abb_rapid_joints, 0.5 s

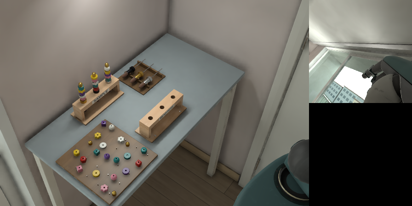R joints -71 -18 44 60 6, 135 279 918, 21 81 -54, 25 49 84, 71, tips 15 -12 123, 16 105 124, 6 43 75. Torso joints 581. Base. Camera -91 673 1090, 51 -44 -74, -64 -76 2
MoveAbsJ [-71.4,-17.8,43.8,59.9,5.6], vmax, fine, tool0;
g_MoveTo 71.3;
Set_thumb [15.2,-12.1,123.1];
Set_index [15.7,105.1,124.0];
Set_middle [6.2,43.3,74.9];
Set_torso [581.4];
Set_base [0.0,0.0,0.0];

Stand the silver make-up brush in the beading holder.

MoveAbsJ [-64.8,-17.3,52.7,57.9,16.8], vmax, fine, tool0;
g_MoveTo 36.1;
Set_thumb [15.4,13.2,124.4];
Set_index [15.2,79.7,125.2];
Set_middle [6.3,43.0,74.9];
Set_base [-0.3,0.0,0.0];
